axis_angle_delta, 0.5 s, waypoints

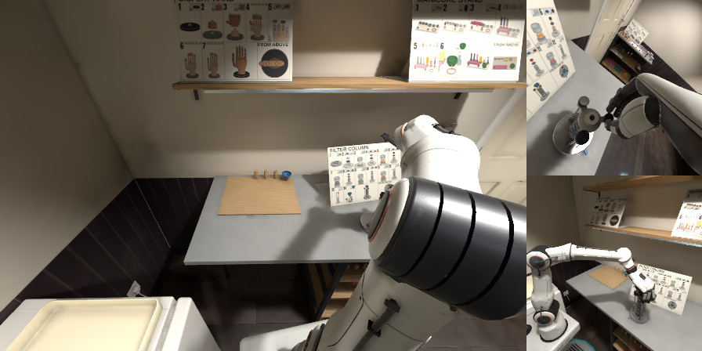R 412 -474 1120, 1 -2 -100, -5 -100 2, 14, tips 22 48 177, 34 84 178, 9 84 177, -14 57 94, -30 56 85. Base. Camera 27 141 1553, 81 -14 -57, -17 -99 0

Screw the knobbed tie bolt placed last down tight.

position: 0.2 -0.1 -0.8; rotation: 0.02 0.01 -1.00 46.1; gripper: 1.6; thumb: 0.0 0.0 0.0; middle: 0.1 0.6 0.4; ring: 0.0 0.0 0.0; little: 0.0 0.0 -0.1
base: 0.0 0.0 0.0
